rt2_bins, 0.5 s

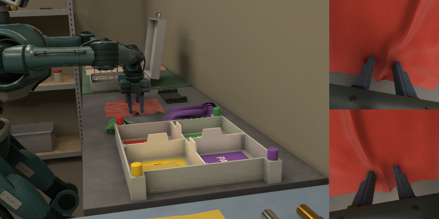R 471 -3 13, 0 2 -100, 100 -2 0, 33. L 475 175 13, 0 0 -100, -100 2 0, 33. Base. Camera 310 -1491 401, 18 95 -25, 98 -19 -4

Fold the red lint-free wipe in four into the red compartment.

0 128 128 128 128 128 128 204 128 128 127 128 128 128 204 128 128 128
